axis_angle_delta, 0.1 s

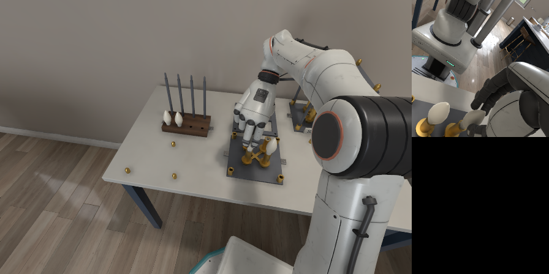R 465 232 986, -4 1 -100, -100 4 4, 26, tips 21 42 177, 34 89 179, 9 88 178, -14 61 79, -31 59 72. Base. Head 27 49. Camera 11 192 1487, 58 29 -76, 45 -89 0

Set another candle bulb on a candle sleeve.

position: 0.0 0.1 0.4; rotation: 0.02 -0.10 0.99 19.1; gripper: 2.9; thumb: 0.0 -0.1 0.0; index: 0.0 0.2 0.0; middle: 0.0 0.2 0.0; ring: 0.0 0.0 0.0; little: 0.1 0.0 0.0
base: 0.0 0.0 0.0
